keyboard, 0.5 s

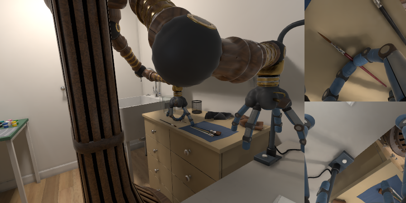R 381 247 515, 0 100 0, -50 0 87, 195, tips 0 -110 179, 109 0 179, 0 109 179, -110 0 179. L 166 347 1056, 0 100 0, -88 0 -48, 0, tips 0 8 162, 140 0 162, 0 -10 162, -139 0 163. Base. Camera 494, -1 18 98, 100 7 0

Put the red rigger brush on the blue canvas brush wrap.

L> r18
